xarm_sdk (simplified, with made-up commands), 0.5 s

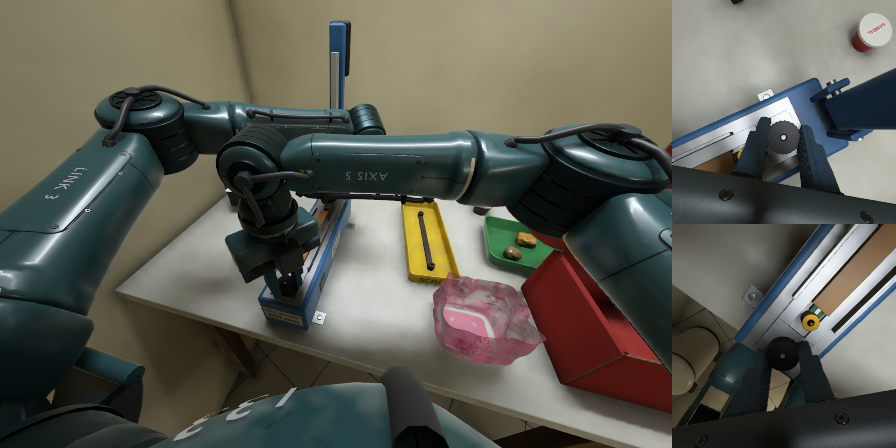R 299 152 95, -1 0 -100, 79 -62 -1, 27. L 566 152 96, 29 38 -88, 79 -61 -1, 27. Base. Head 14 40. Camera 112 21 403, 74 19 -65, 25 -97 0
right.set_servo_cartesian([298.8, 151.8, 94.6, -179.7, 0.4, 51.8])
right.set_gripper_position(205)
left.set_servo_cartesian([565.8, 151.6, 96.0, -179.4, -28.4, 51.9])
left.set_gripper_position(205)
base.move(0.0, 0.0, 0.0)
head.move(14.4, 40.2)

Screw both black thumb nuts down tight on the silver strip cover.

right.set_servo_cartesian([298.1, 152.4, 94.5, -179.7, 0.4, 30.4])
right.set_gripper_position(128)
left.set_servo_cartesian([565.6, 151.4, 96.0, -179.3, -27.8, 30.3])
left.set_gripper_position(128)
base.move(0.0, -0.1, 0.0)
head.move(14.4, 40.0)
